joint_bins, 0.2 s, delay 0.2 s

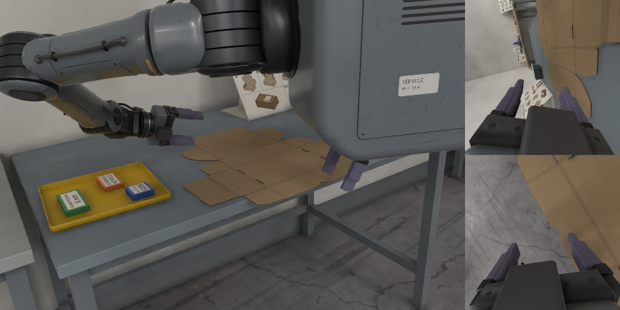R joints 88 36 -114 120 -44 -7 72, 353 -41 809, -3 42 -91, 100 9 1, 94. L joints 78 69 -112 87 6 46 -43, 554 288 906, 35 -89 -28, 23 37 -90, 70. Torso joints 356. Base. Camera -559 322 1264, 92 -11 -37, -14 -99 -6

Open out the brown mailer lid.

128 126 125 125 132 128 127 255 96 102 168 75 149 161 151 190 125 128 128 128
